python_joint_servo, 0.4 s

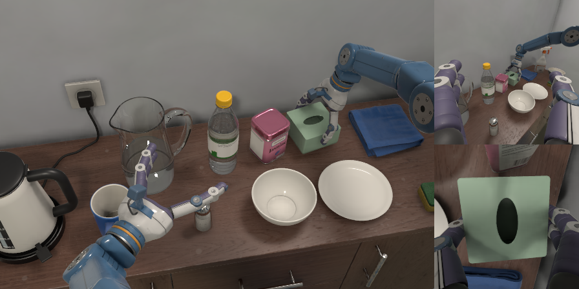R joints 104 24 40 15 -60 -17, 698 -402 72, 16 27 -95, 96 -26 9, 107, tips 0 -63 146, 12 61 147, -12 61 147. L joints 147 22 107 83 -70 -53, 588 103 382, 33 -94 -2, -94 -34 1, 126, tips 0 75 145, 12 -74 147, -12 -74 147. Torso joints 783. Camera 150 376 1074, 50 -40 -77, -62 -78 0
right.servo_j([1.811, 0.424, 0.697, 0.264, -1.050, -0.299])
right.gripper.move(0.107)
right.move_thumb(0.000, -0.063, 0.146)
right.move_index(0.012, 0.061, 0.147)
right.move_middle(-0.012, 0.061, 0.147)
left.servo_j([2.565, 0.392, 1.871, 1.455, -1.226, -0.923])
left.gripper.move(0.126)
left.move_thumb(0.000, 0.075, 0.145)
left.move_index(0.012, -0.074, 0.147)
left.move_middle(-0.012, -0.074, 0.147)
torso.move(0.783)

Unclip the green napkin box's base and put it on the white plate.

right.servo_j([2.029, 0.524, 0.836, 0.279, -1.196, -0.117])
right.gripper.move(0.092)
right.move_thumb(0.000, -0.022, 0.144)
right.move_index(0.012, 0.029, 0.147)
right.move_middle(-0.012, 0.029, 0.147)
left.servo_j([2.157, 0.120, 1.624, 1.662, -1.581, -1.057])
